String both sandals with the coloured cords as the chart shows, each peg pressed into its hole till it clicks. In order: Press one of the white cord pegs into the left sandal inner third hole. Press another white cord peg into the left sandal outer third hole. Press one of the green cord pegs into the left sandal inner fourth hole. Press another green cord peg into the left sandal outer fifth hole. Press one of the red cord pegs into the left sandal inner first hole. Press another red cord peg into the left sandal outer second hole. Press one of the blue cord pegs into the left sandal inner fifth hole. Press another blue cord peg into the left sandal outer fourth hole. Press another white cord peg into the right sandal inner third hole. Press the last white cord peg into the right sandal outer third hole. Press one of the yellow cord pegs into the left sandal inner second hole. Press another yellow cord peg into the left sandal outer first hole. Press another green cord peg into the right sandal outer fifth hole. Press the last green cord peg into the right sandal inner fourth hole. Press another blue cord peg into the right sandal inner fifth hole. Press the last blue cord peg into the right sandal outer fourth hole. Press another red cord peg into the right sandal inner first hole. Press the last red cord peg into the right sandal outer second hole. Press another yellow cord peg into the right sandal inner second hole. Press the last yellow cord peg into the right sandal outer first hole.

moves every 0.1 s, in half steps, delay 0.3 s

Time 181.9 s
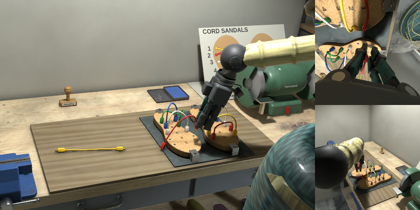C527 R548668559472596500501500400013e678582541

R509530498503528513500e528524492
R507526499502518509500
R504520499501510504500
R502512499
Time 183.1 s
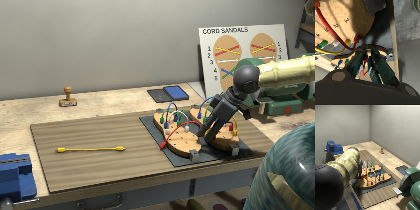C527 R551677559460591513469500405013e688591538

hold
R497504497
R497508497
R497508497
R499506498
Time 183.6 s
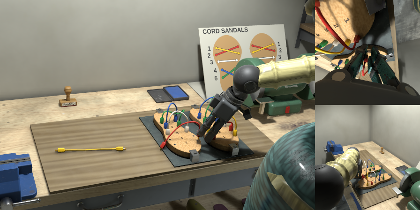C527 R551677559460591513469500405013e688591538

R499508498
R500510500
R500510500
R499510498
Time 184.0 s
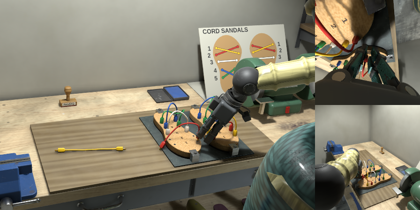C527 R551679559460591513469500405013e688591539

R499508498
hold
hold
hold
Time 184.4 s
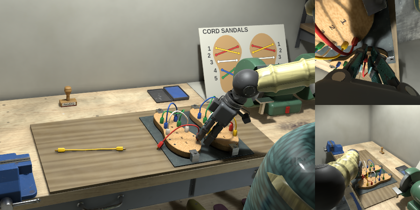C527 R551680559460591513469500405013e687591539

hold
R499512498
R499518498
R499520498
